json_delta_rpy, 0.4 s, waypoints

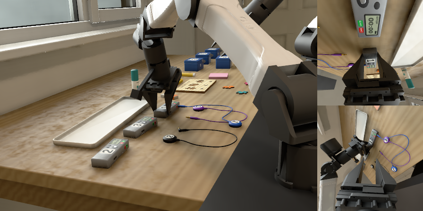R 304 -184 961, 64 31 -71, -68 -21 -70, 34. L 445 -90 800, 3 -42 -91, 100 5 1, 38. Camera 52 731 1082, 42 -86 -28, -90 -42 -5

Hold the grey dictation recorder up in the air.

{"right": {"position": {"x": -1.5, "y": 3.8, "z": -0.8}, "rotation": {"roll": -0.2, "pitch": -0.3, "yaw": 1.3}}, "left": {"position": {"x": -0.9, "y": 1.0, "z": 1.8}, "rotation": {"roll": 0.4, "pitch": 0.2, "yaw": -0.3}, "grip": 0.37}}
